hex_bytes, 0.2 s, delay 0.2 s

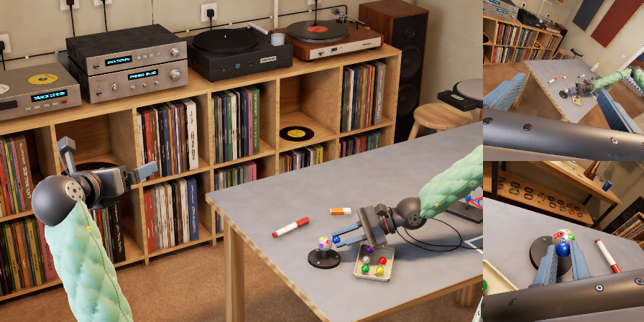R 249 1120 1724, -94 34 -6, -29 -65 71, 20. L -232 674 1286, 41 20 89, 89 -29 -34, 110. Camera 1185, -1 45 89, 100 1 0

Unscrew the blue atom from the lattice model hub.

80B7FB81080480B29DE7E8008007FD801800800000
